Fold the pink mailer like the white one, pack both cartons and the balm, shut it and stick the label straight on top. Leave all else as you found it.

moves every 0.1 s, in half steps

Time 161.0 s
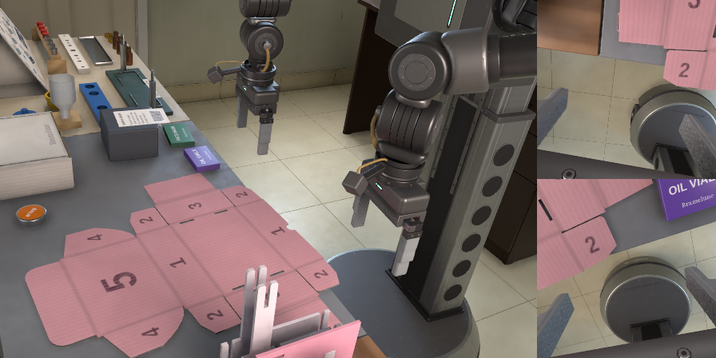C531 R507638515500600500461500592110e499557573 L558632425500600500461500592110e611539407

hold
R500496500 L500496500
R500488500e500488500 L500488500e500488500
R500476500e500476500 L500476500e500476500
R501462502e500462500 L501462502e500462500
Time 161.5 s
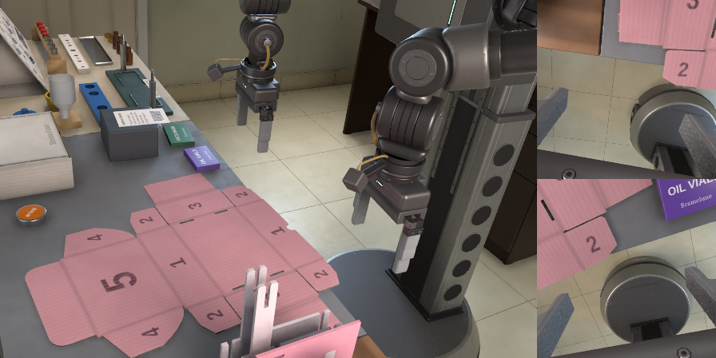C531 R507636515500600500461500592110e499555573 L558630425500600500461500592110e611537408

R501452502e500454500 L501452502e500454500
R501442502e498446501 L501440502e502446499
R500442500e500446500 L500442500e502446499
R500444500e500446500 L500444500e502448499
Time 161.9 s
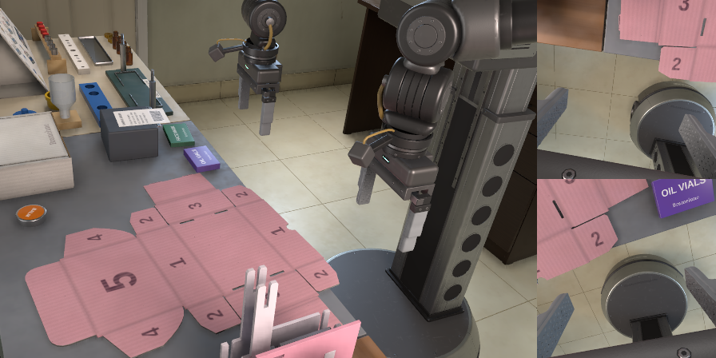C531 R507626515500600500461500592110e499545573 L558619425500600500461500592110e612527407

R500448500e500448500 L500448500e500448500
R500448500e500448500 L500448500e500448500
R501450502e500450500 L500450500e500450500
R501452502e500450500 L500450500e500450500
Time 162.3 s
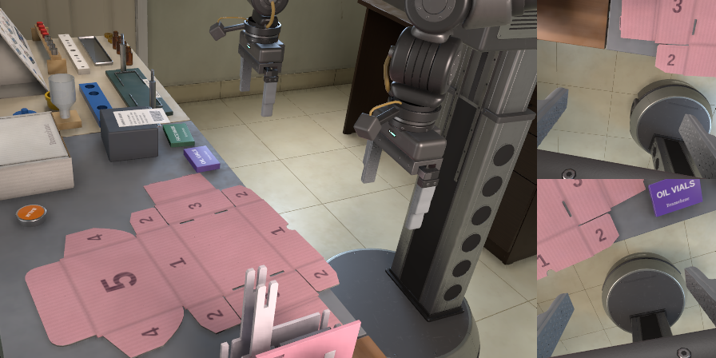C531 R507617515500600500461500592110e499535573 L558610425500600500461500592110e612517407

R500452500e500452500 L500452500e500450500
R500452500e500452500 L500452500e500452500
R500450500e500452500 L501450502e500452500
R500450500e500450500 L501450502e500452500
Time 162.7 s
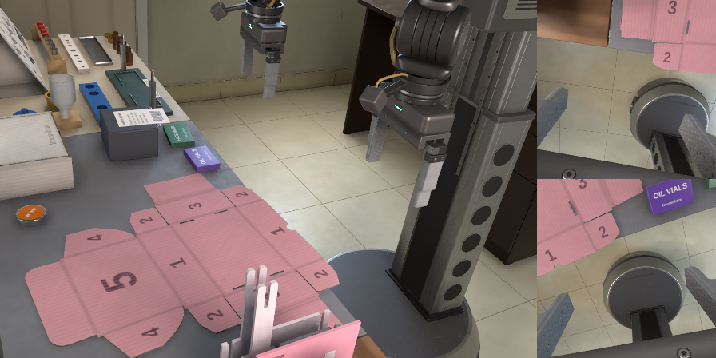C531 R507606515500600500461500592110e499526573 L558600425500600500461500592110e612508407

R498452501e500452500 L501452502e500452500
R500452500e500452500 L500452500e498452501
R501456502e500456500 L498454501e498454501
R501456502e500456500 L498456501e498456501
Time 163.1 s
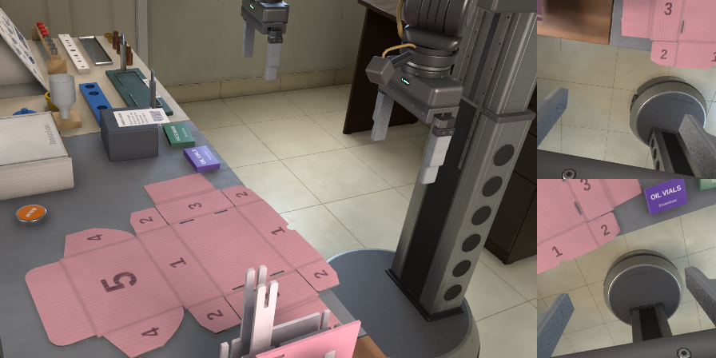C531 R507597515500600500461500592110e499517573 L558591425500600500461500592110e612499408

R500464500e500460500 L500464500e497460499
R500474500e500468500 L500474500e497468499
R500488500 Le497482499
hold
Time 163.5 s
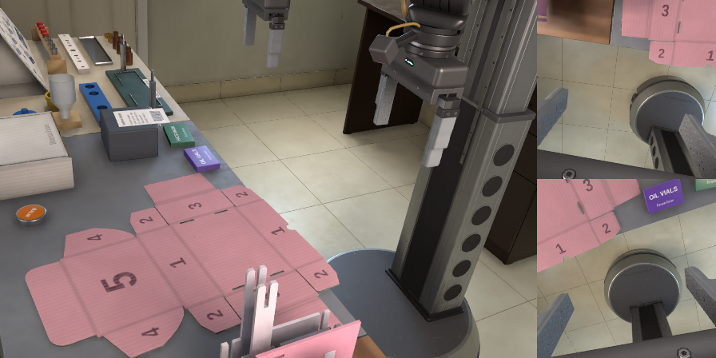C531 R507592516500600500461500592110e499511573 L558585425500600500461500592110e611492407

hold
L500498500
hold
hold
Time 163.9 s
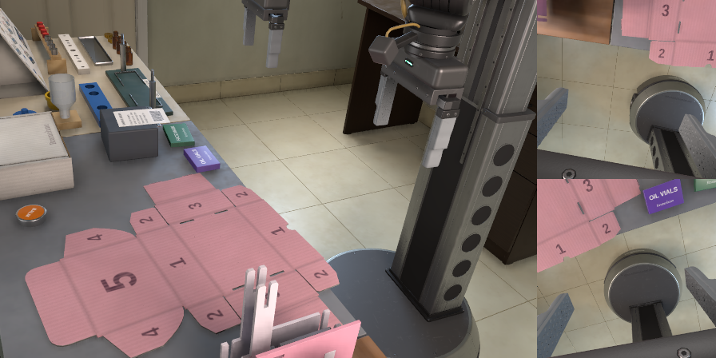C531 R507592515500600500461500592110e499510573 L558585425500600500461500592110e611492407

B502500502
B511500509
B524500519
B538501530
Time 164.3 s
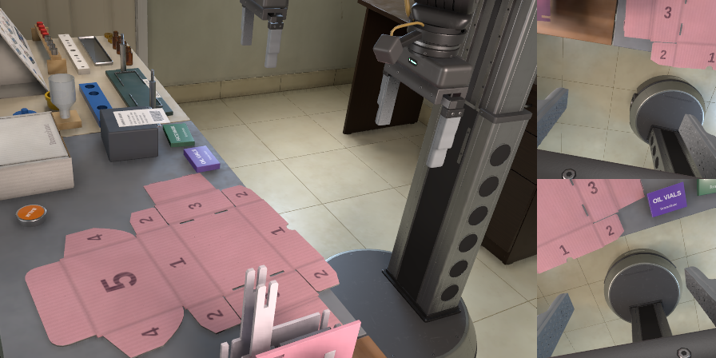C531 R506591513500600500460500592110e495510568 L559585423500600500460500592110e611492405

L493506493 B549502540
R493504493 L495506491 B557502546
R499502494 B561503548
B562503549
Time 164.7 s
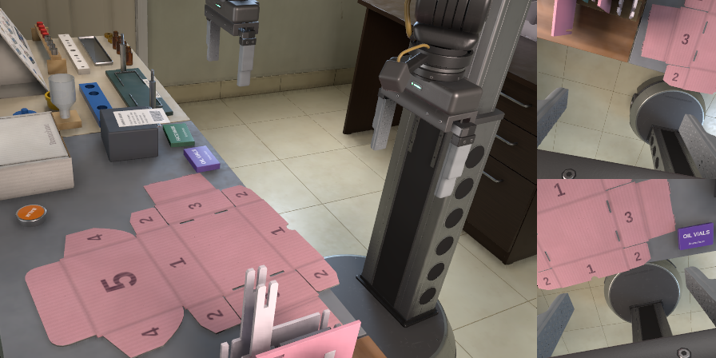C531 R493592490500600500450500586110e476510542 L556586407500600500449500586110e611492395

B560503549
B555502543
B547502537
B536501528
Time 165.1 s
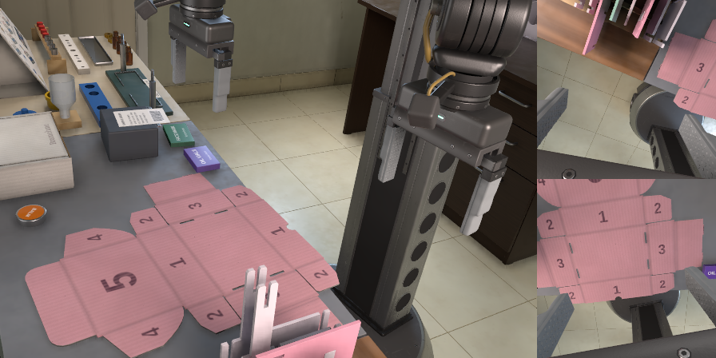C531 R483592459500600500437500578110e460510513 L557586386500600500437500578110e613492385

B523501518
R502494508 L502494508 B509500507
hold
R504494510
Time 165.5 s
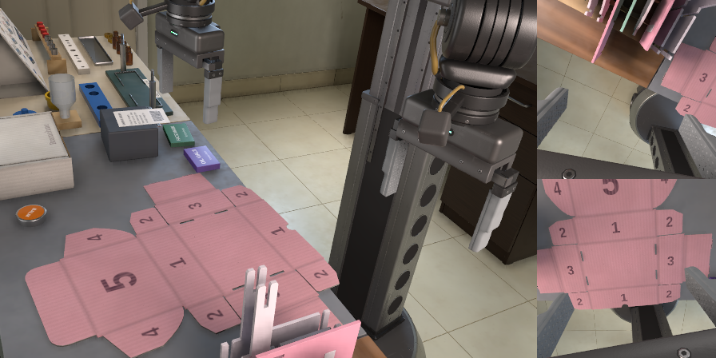C531 R481592453500600500435500576110e456510505 L557586382500600500435500576110e613492382

hold
hold
hold
hold
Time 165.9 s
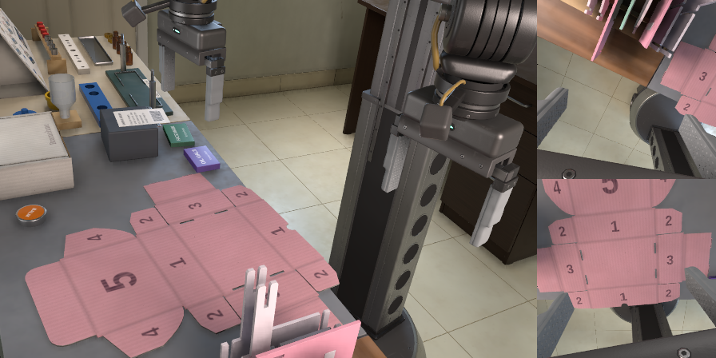C531 R481592453500600500435500576110e456510505 L557585382500600500435500576110e613492382

hold
hold
hold
hold
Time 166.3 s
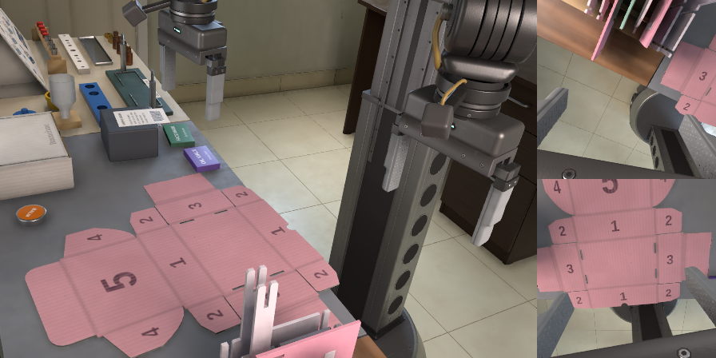C531 R481591453500600500435500576110e456510505 L558585383500600500435500576110e613492382

R498522508500486496486e490506511 L493538527507526507460
R497542518499472491500e482510516 L489574556514554515460
R496556528499462487500e474528530 L488596580518570522460
R495556526499462487500 L487594586517572525461
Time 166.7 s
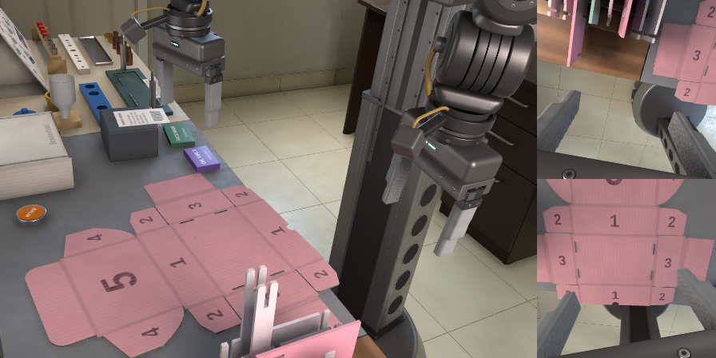C531 R481597455504600500426502568096e453513508 L556594389495600506453492588088e614499381

R497554523497462488500 L486588588515572528500
R502558518494460490500 L488588592514572531500
R504556514492460491500 L488582596513570537500
R507556512490460492500 L488578599509568541500
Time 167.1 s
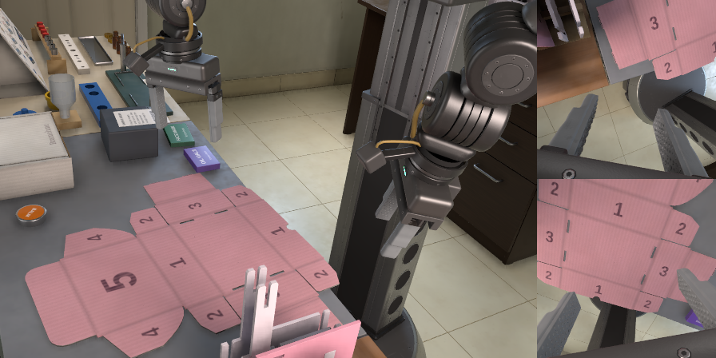C531 R481609460512599499410511543096e450520513 L553613408482596524507477597056e616511381

R509556506489462493500 L484572601506566548500
R509556504484462493500 L483570602499564552500
R511556498482462494500 L480566601495560557500
R512556497482462494500 L479564600487556559500
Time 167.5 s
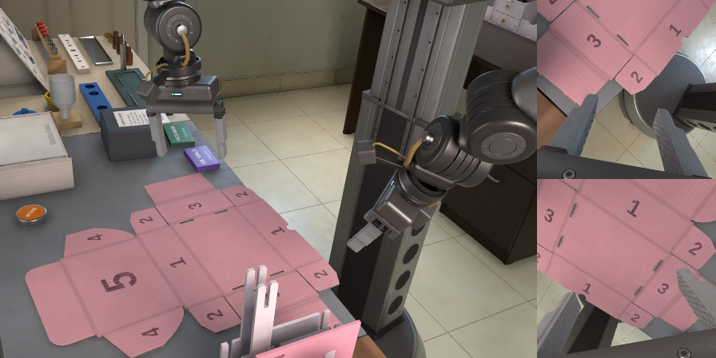C531 R482618460517598495404518521096e449527516 L551625425468588535548484586056e618525383

R511554495482462497500 L475560593479550562500
R511556495481462500500e502528511 L473560587471546564500
R510556494479464501500 L471560579464540564500
R510556494479464504500 L469562573456532562500
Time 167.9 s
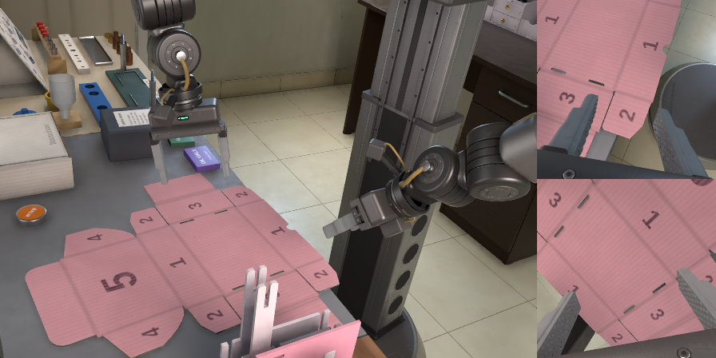C531 R485630459521597487402520490096e450533518 L545638444444574537574525563056e619543389

R510558494479464504500 L466566568448524560500
R509556495478464506500 L465568561440514555500
R507558496479464508500 L467570558433500548500e490644610
R505556497480466513500 L472572557428486539500
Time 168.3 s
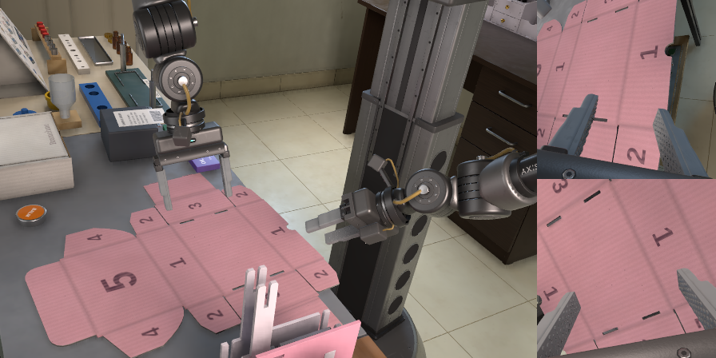C531 R486642458521595479407513465096e451541520 L539652456423561519563569536056e618568404

R505556497480466513500 L483572560427472526500
R504554500482468513500 L495566557434462515500
R501536502487478510500 L503544540456468506500
R500516500 L502518518
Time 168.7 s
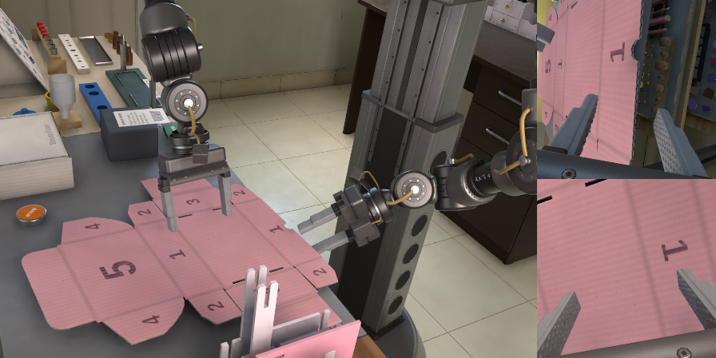C531 R487652458519594472416501445096e454547521 L537663467416551481549586514056e616592436

hold
hold
hold
hold
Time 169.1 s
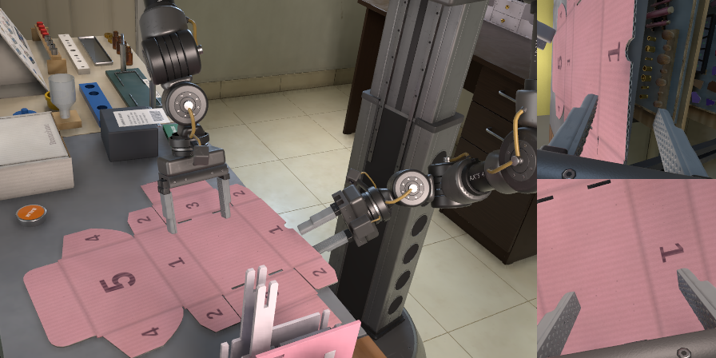C531 R487652457518594472416500445096e454547521 L537664466416550478548586514056e616593438

R499498503
R499498503 L500498504
hold
hold
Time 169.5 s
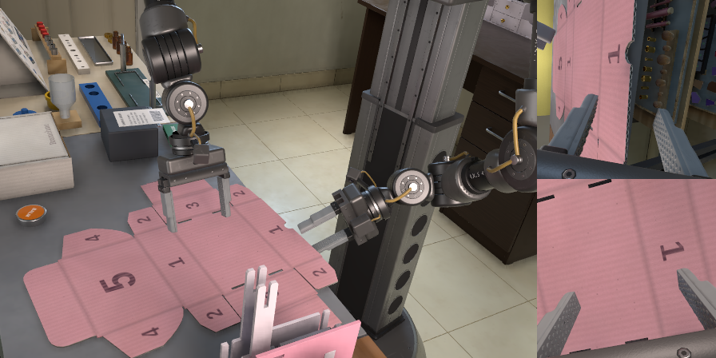C531 R487652458518594472416500445096e453547521 L537664467416550478548586514056e617593438

L500500500
hold
hold
R498516501e507504496 L486500497510498501500
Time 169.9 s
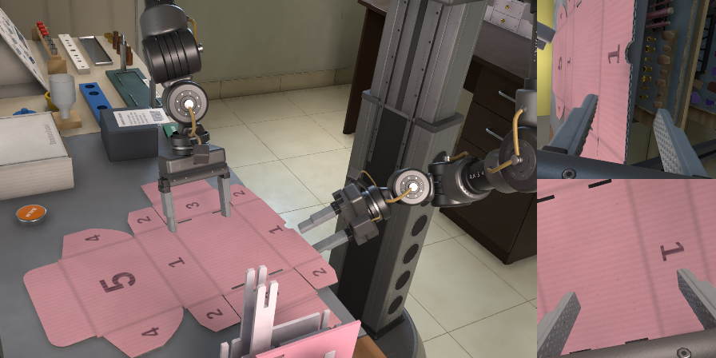C531 R487652458518594472416500445096e453547521 L537664467416550478548586513056e617593438

R497532502500498500500 L471500492522496501500
R497542502 L460500489529494498500
R497542502 L462500488529496498500
R497536502 L475500494521498499500
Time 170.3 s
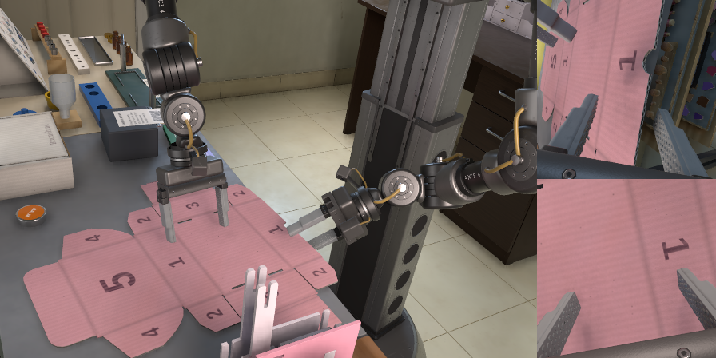C531 R486658458519594472417500444096e457550520 L531664465417554484548583529056e614591433

R499532503
R500524500
R501520502
R500512500
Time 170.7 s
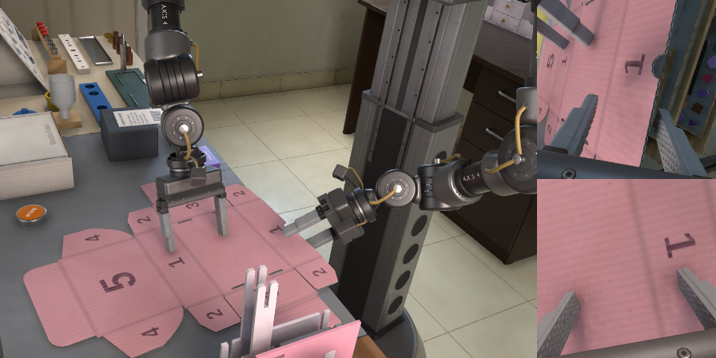C531 R486663458519594472417500444096e459554520 L530664465417554486548582532056e613590432

hold
hold
hold
hold
L498500497
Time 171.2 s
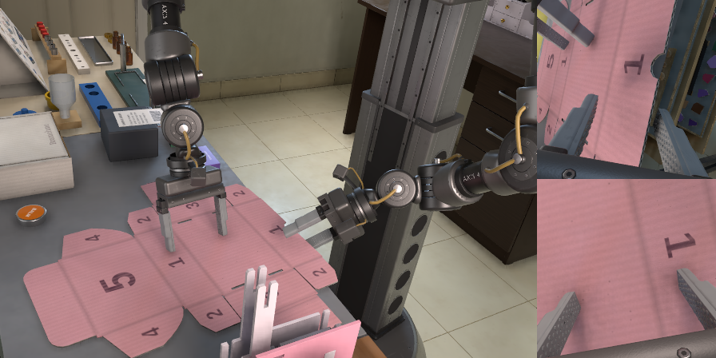C531 R486663458519594472417500444096e459554520 L530664465417554486548582532056e613590432

hold
hold
hold
L499484498e496496490
L499466498500500500494e500490481
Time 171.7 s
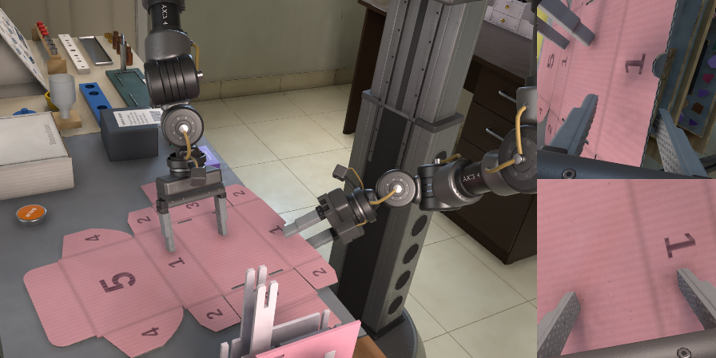C531 R486663458519594472417500444096e459554520 L530664465417554486548582532056e613590431

L498456497e503488477
L495458496502500499488
L488460491504500495500
L480460486506498491492
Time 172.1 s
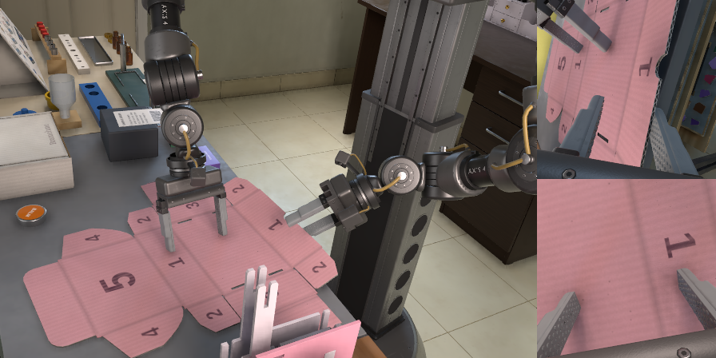C531 R486663458519594472417500444096e459554520 L530656464418555486548581532045e614587427

L478470487511500487500
R500512500500498500500 L479484489515500482500
L479490489515500479500
L479490489515500479495
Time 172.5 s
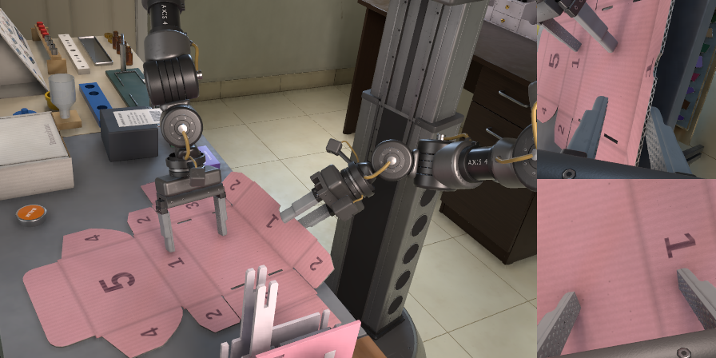C531 R486663458519594472417500445096e459554520 L527651462425566491558571539037e611582419

L478492487515500479500
L477492489515500479500e464458452
L476494487515500479500
L476494487517500478500
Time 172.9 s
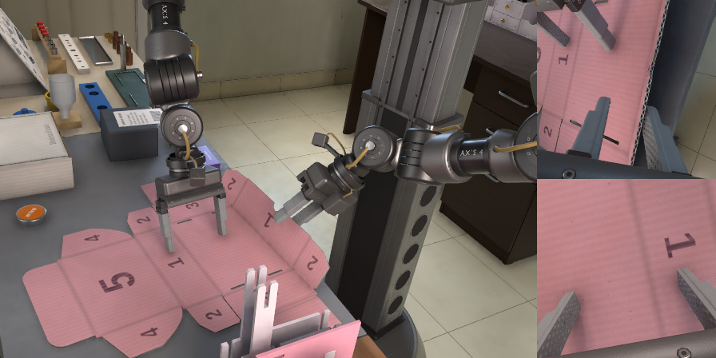C531 R486663458519594472417500445096e459554520 L524650460436577498568558545033e605575410

L474498485517500478500
L473498483517500478500
L473500483517500478500
L473502483516500476500
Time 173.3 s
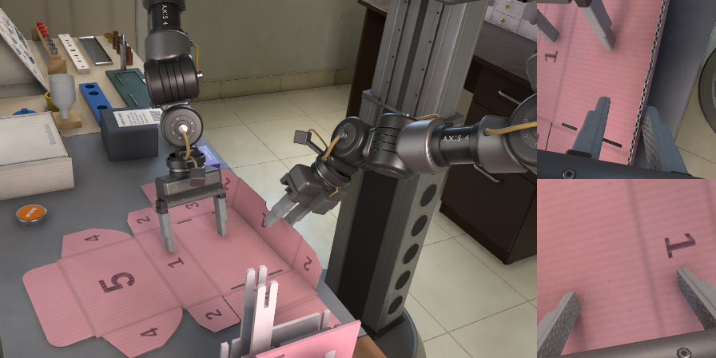C531 R486663458519594472417500445096e459554520 L521650459446584505574545550033e598569405

L476504484514500477500
L477506486513500478500
L479508485514498480500
L479508485515498479500
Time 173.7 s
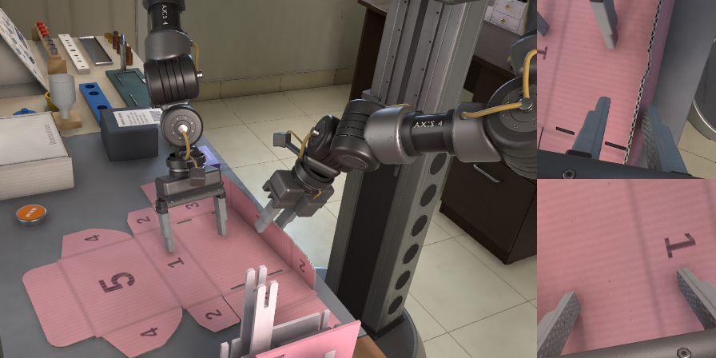C531 R486663458519594472417500445096e459554520 L517650456460591514580527553033e588565403

L475512482518500475500
L474516481520500471500
L474520481519500470500
L479518485517498473500
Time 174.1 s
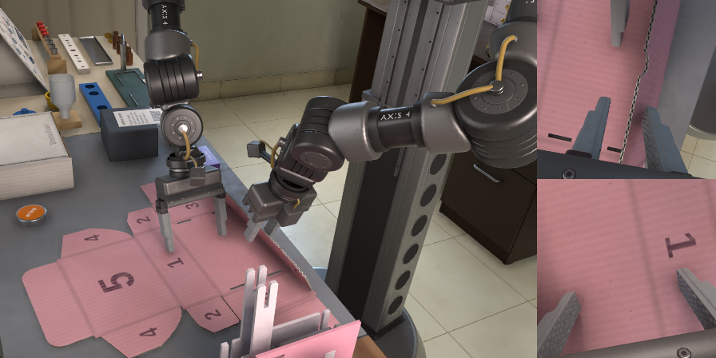C531 R486663458519594471417500445096e459554520 L513653453476594526583506555033e577562405

L487512489510498482500
L494506494503498493500
L503498501495500508500
L510490505489500516500e535500484
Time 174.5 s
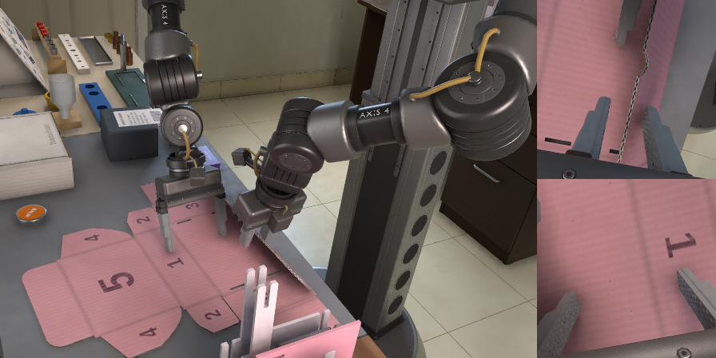C531 R486663458519594471417500445096e459554520 L512654453482594529583498556033e573562406

L515486509486500520500e545502482
L519486512486500523500e547506485
L527488517484500524500
L536492525484500524492
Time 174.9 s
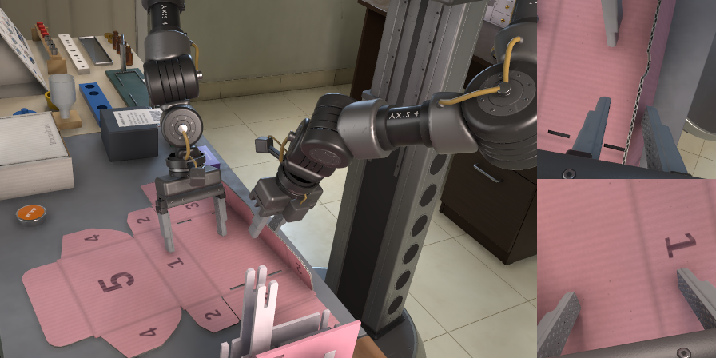C531 R486663458519594471417500445096e459554520 L516651455469593520582516555032e582563403

L545504531486498523500
L549522534490498518482
L528548516497500507500
L499564498505500492500
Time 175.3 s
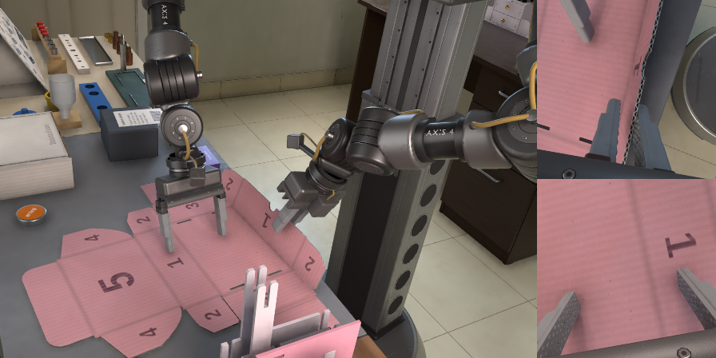C531 R486663458519594472417500445096e459554520 L524654461459590513579528554014e594569405

L484554489511500484500
L487532494515500479500
L495516496514500477500
R501506502 L497510495514500477500
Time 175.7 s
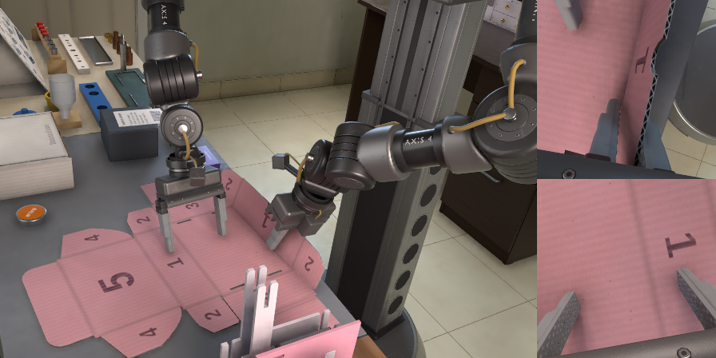C531 R486663458519594471417500445096e459554520 L522662460469593521582515555015e587570408

R503476501 L498506497509500485500
R497444502501500497460e465456507 L498504497505500492486
R469424507498508485460e442446528
R440430520498516471460
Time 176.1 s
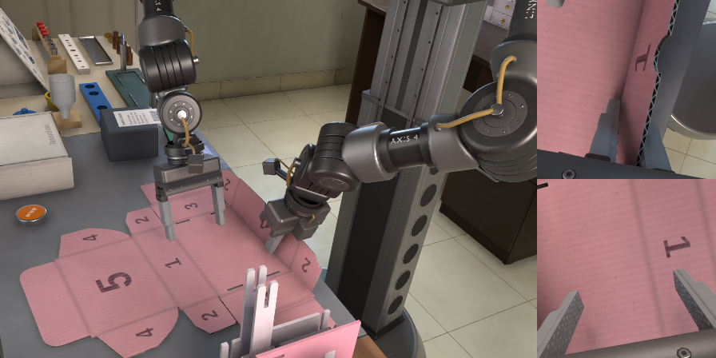C531 R485655458521593471416502446082e453548522 L522663459476594525583507556011e584569408

R418442527496524463462
R407448529494530464500
R402454527489534467500
R402458527487536471500
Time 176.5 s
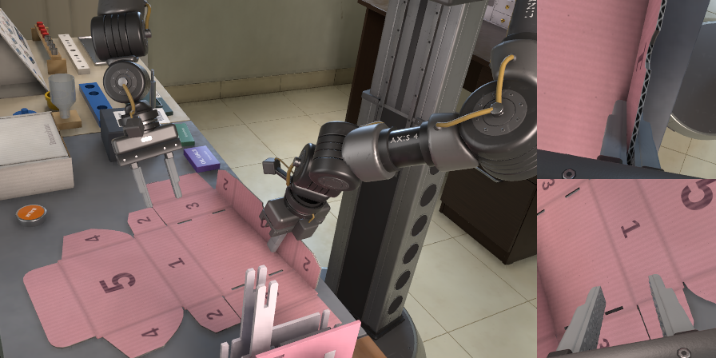C531 R468644464536585462410521462044e442544538 L522663459476594525583507556003e584569408

R401464526485540476500
R396466526486542481500
R393474528485546483500
R396478526485544488500e488506576
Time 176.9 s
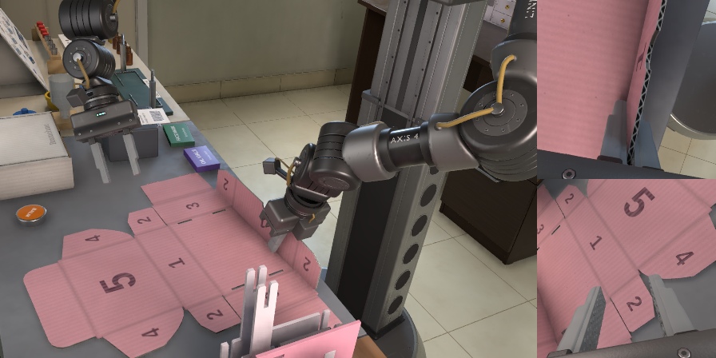C531 R448638468535576445406531485044e436545556 L522663459476594525583507556003e584569408

R432488518490530492500e493504546
R468494505
hold
hold
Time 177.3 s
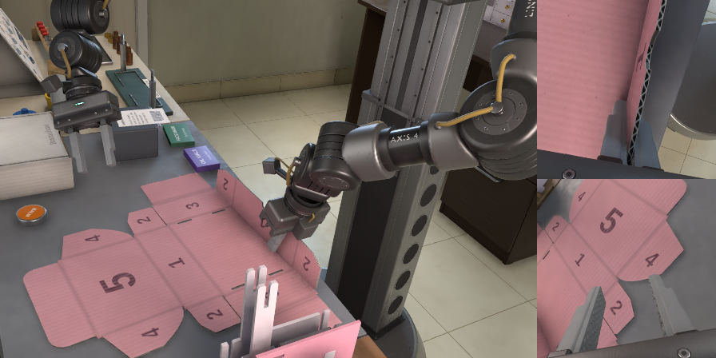C531 R439636471529572437406534496044e436545561 L522663459476594525583507556003e584569408

hold
hold
hold
R503502501 L499500503
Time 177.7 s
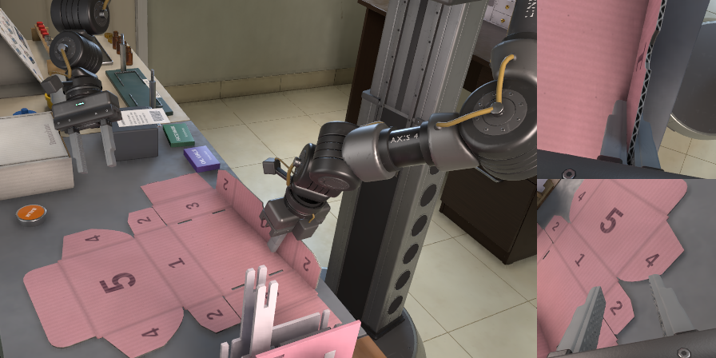C531 R439636471529572437406534496044e436545561 L522663459476594525583507556003e584569408

hold
hold
hold
R500500500
hold
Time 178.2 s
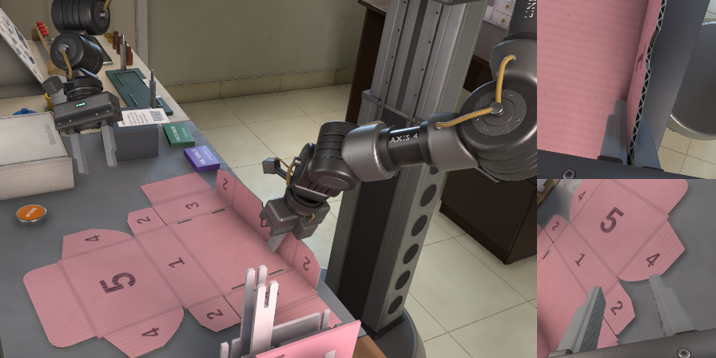C531 R439637471529572437406534495044e436546561 L522663459475594525583507556003e584569408

R499498498503506493500 L501488502501500502500
R496496498507518484500 L500464504505498504500e507484481
R495494496510526475500 L498444513512496509500
R495492499513530471500 L496438521520494514500
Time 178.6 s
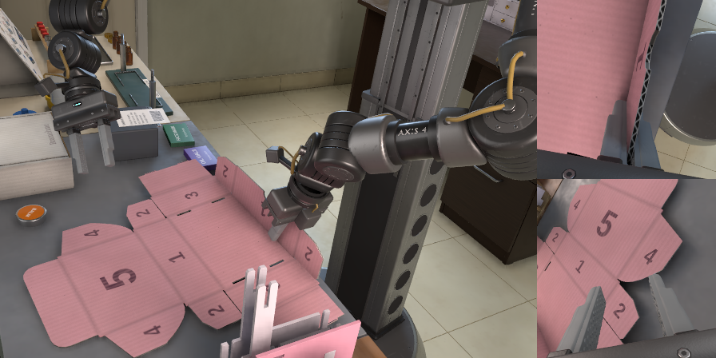C531 R439636470530572437410542506044e436546562 L521657460473592527582507557003e585567405

R493490497513530471500 L498442532525492518500
R493492497515530470500 L497444537526492519500
R495494496515530470500 L497444542527492521500
R495492496513530471500 L495444545527492521500
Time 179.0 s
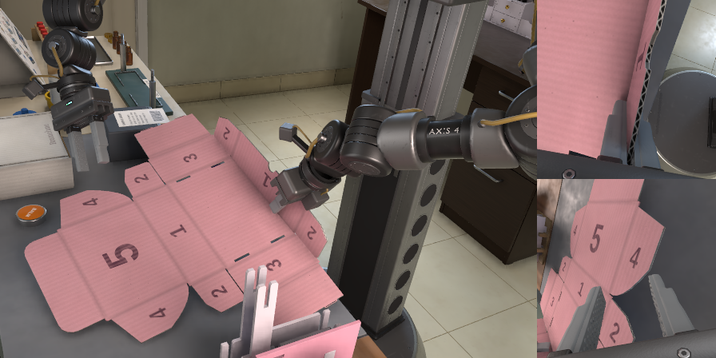C531 R438634469532572438425559530044e436547561 L521645468459581541577507563003e595567403

R493494497513530471500 L498456539524492516500
R493492497513530471500 L499476522
R495492496513530471500 L500494507505498504500
R493492497513530471500
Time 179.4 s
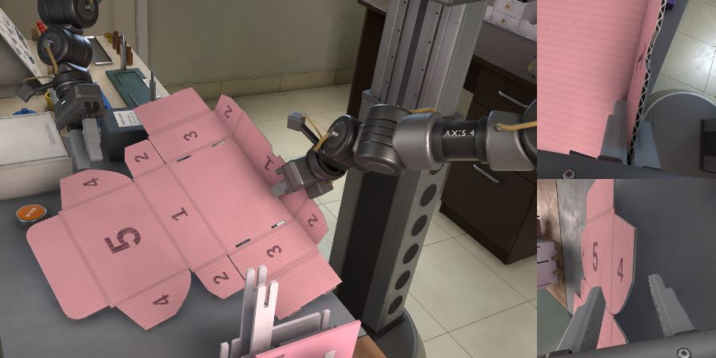C531 R436633469533571437446569549044e437549561 L520641472453575546575507566003e600568403

R493494497513530471500
R495492496513530471500
R502502487511522477500
R509520473506512487500
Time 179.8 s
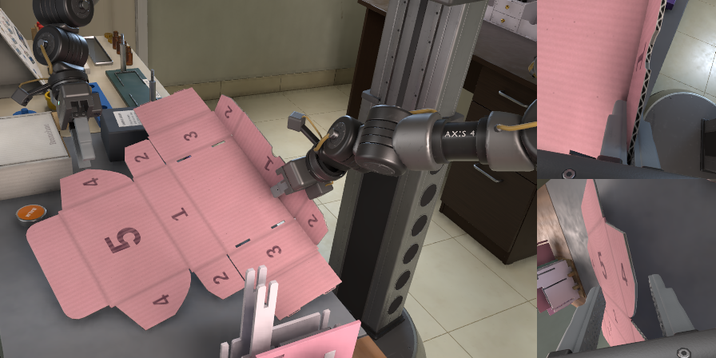C531 R436633467534570437468572562044e438550560 L520641472453575546575507566003e601568403

R519538462
R522546459
R519534465500500500470
R513512478 L500498500503500501500
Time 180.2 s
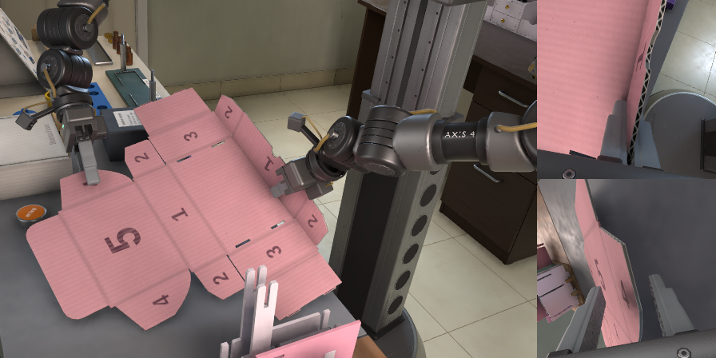C531 R440640460535569437469572562044e443555550 L520641472453575546575507566003e601568403

R506490487500500500460
R502484492501500502460e494484501
R503486493500500500471
hold
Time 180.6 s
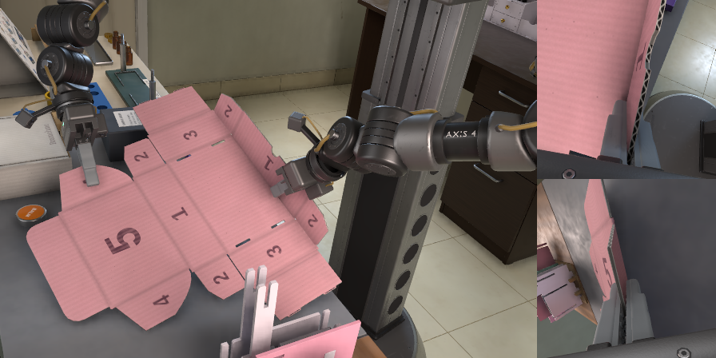C531 R440637459535570437469572562003e443553549 L520640472453575546575506566003e601568403

hold
hold
R500500500
R501502497496498505500 L497512499495502496500
R499502491491494512500 L492532495487502489500
